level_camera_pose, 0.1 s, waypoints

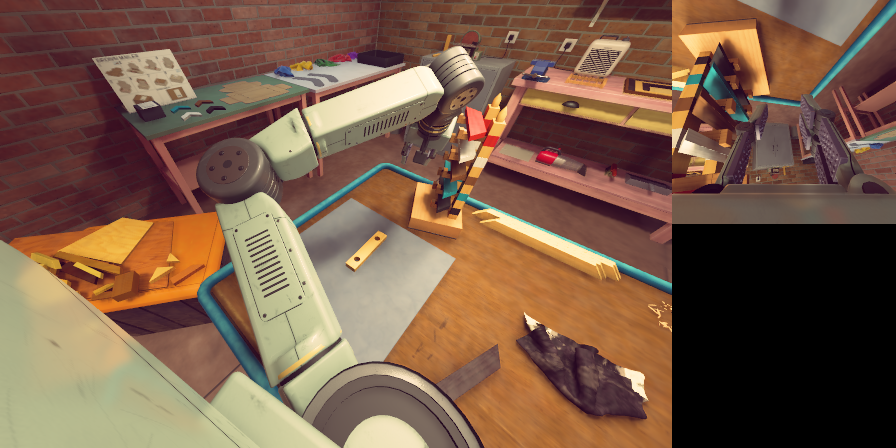R 214 302 544, 12 83 54, -92 -11 37, 41. Base. Head 29 46. Camera 562, 0 72 70, 100 0 0
R554576386512583554408489537041 B500500500 E500500

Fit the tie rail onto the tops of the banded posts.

R544589374512584553411485544041 E498500
